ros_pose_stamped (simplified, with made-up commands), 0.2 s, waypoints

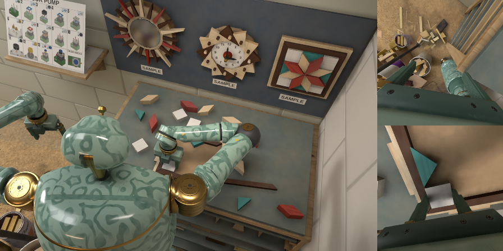R 339 -156 62, 1 0 -100, -30 -96 0, 54. L 402 336 155, 1 0 -100, 0 -100 0, 110. Base. Camera -289 -239 1136, 61 1 -79, 2 -100 1
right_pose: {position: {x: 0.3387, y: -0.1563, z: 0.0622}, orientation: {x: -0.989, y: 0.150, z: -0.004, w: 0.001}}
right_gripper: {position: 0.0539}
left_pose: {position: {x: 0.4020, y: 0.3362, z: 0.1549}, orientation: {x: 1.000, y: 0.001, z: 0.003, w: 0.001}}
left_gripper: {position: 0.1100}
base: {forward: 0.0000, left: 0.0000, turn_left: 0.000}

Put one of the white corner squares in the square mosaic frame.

right_pose: {position: {x: 0.3392, y: -0.1562, z: 0.0618}, orientation: {x: -0.989, y: 0.150, z: -0.004, w: 0.001}}
right_gripper: {position: 0.0689}
left_pose: {position: {x: 0.4021, y: 0.3364, z: 0.1547}, orientation: {x: 1.000, y: 0.001, z: 0.003, w: 0.001}}
